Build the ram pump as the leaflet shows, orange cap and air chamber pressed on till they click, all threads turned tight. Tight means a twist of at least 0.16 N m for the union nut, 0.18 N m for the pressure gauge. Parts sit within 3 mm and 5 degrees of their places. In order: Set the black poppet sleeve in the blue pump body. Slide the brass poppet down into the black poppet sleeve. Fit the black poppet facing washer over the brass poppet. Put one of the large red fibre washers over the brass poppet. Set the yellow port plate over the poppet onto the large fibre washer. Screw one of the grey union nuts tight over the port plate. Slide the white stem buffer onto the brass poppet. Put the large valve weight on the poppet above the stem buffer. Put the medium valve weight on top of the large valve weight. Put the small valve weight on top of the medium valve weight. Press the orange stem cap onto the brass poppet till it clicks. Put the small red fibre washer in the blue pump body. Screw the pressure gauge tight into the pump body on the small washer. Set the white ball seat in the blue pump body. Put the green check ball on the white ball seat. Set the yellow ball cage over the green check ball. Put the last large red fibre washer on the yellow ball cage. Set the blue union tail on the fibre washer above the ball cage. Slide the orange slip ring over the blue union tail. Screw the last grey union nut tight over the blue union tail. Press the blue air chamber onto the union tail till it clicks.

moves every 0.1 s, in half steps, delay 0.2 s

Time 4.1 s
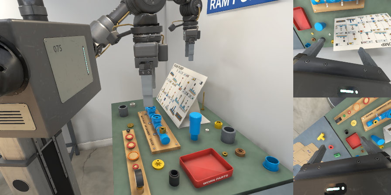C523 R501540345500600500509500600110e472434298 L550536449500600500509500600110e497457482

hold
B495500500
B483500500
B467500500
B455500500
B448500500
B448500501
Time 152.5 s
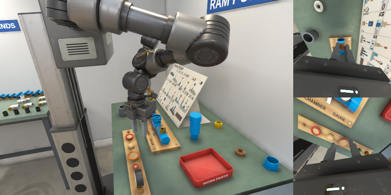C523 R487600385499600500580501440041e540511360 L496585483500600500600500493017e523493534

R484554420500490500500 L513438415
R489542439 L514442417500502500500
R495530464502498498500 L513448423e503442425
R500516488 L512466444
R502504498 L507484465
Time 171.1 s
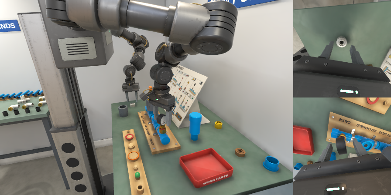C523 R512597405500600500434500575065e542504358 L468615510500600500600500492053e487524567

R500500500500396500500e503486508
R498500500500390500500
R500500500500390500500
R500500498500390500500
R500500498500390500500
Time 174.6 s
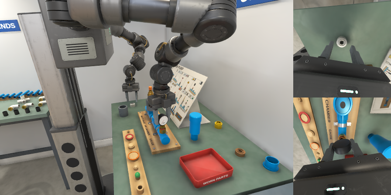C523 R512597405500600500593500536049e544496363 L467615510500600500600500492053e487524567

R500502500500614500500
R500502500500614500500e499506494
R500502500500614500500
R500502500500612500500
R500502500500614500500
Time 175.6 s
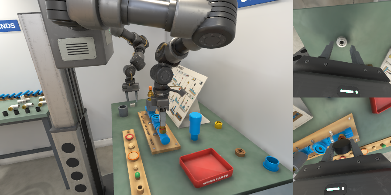C523 R512597405500600500492500400049e543500360 L467615510500600500600500492053e487524567

R500502500500614500500
R500502500500614500500
R500502500500612500500
R500502500500612500500e498506500
R500502500500614500500
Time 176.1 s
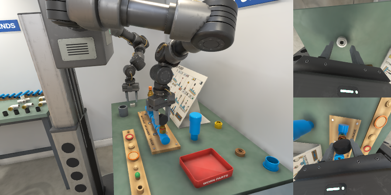C523 R512597405500600500412500453049e542502359 L467615510500600500600500492053e487524567

R500502500500614500500
R500502500500612500500
R500502500500612500500e500504498
R500502500500610500500
R500502500500578500500
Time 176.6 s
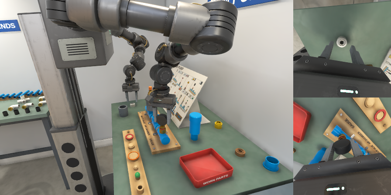C523 R512597405500600500413500549049e542504358 L467615510500600500600500492053e487524567

R500502500500536500500
hold
hold
R500502500500498500515
hold
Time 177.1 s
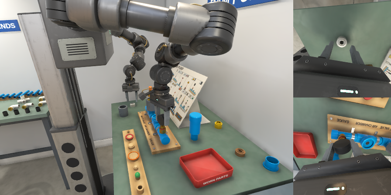C523 R512597405500600500444500583049e542504358 L467615510500600500600500492053e487524567

hold
R500500500
R500498500500496500500
R500498500500464500500
R500500500500422500500
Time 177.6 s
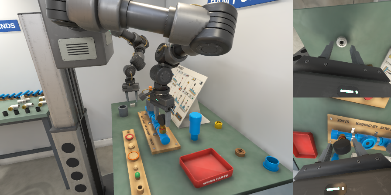C523 R512597405500600500443500582064e542504358 L468615510500600500600500492053e487524567

R500500500500398500500e503492504
R500500500500390500500
R500500500500388500500
R500500500500390500500
R500500500500390500500e503490506
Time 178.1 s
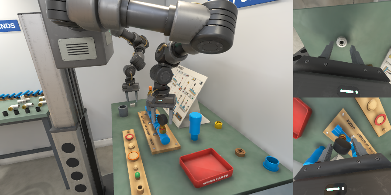C523 R512597405500600500402500522064e542503358 L468615510500600500600500492053e487524567

R500500500500390500500
R500500500500390500500
R500500500500390500500
R500500500500388500500e503490506
R500500500500390500500
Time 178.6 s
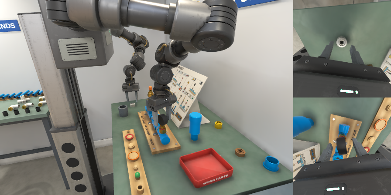C523 R512597405500600500427500431064e543502359 L467615510500600500600500492053e487524567

R500498500500390500500
R498500498500390500500
R498500498500390500500e503492504
R500500500500390500500
R500500500500390500500
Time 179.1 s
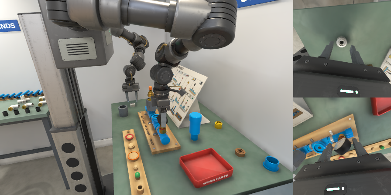C523 R512597405500600500517500401064e543500360 L468615510500600500600500492053e487524567

R500500500500390500500
R500500500500390500500e503490506
R500500500500390500500
R500500500500390500500
R500500500500390500500
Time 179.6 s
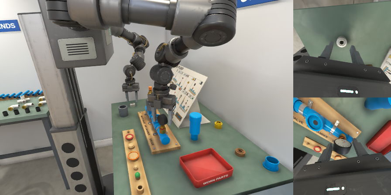C523 R512597405500600500591500459064e543498361 L468615510500600500600500492053e487524567

R500500500500390500500e503492504
R500500500500392500500
R500500500500426500500
R500498500500468500500
hold
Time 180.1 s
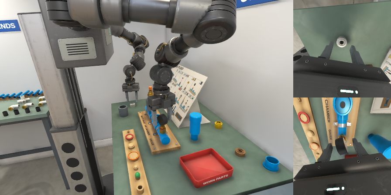C523 R512597405500600500586500551064e544497363 L468615510500600500600500492053e487524567

R500500500500500500460
R500500500500500502460
R500500500500500500460
R500500500500500500460
R500500500500500500472
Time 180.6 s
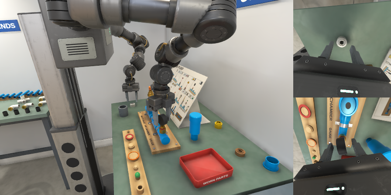C523 R512597405500600500582500557051e544496363 L467615510500600500600500492053e487524567

hold
R500500500
hold
R500500500500504500493
R500500500500536500504
R500500500500578500500e500502498
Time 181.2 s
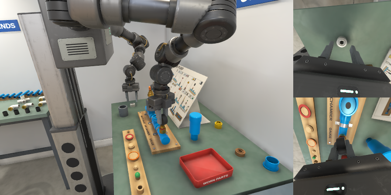C523 R512597405500600500582500557022e544497363 L467615510500600500600500492053e487524567

R500500500500604500500
R500500500500608500500
R500500500500608500500e499504496
R500500500500610500500
R500500500500610500500
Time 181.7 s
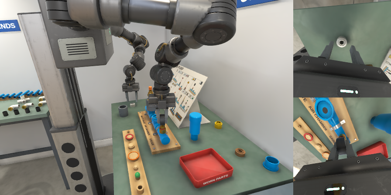C523 R512597405500600500599500487022e544498362 L468615510500600500600500492053e487524567

R500500500500610500500
R500500500500612500500e499504496
R500500500500610500500
R500500500500610500500
R500500500500610500500
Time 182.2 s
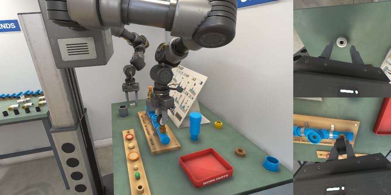C523 R512597405500600500544500410022e543499361 L467615510500600500600500492053e487524567

R500500500500610500500e498506498
R500500500500610500500
R500500500500612500500
R500500500500610500500
R500500500500610500500e498504500
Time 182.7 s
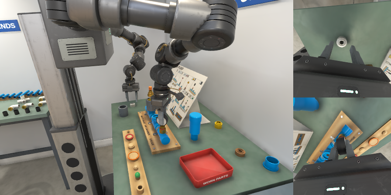C523 R512597405500600500450500413022e543501359 L467615510500600500600500492053e487524567

R500500500500610500500
R500500500500610500500
R500500500500610500500
R500500500500610500500e498504500
R500500500500610500500
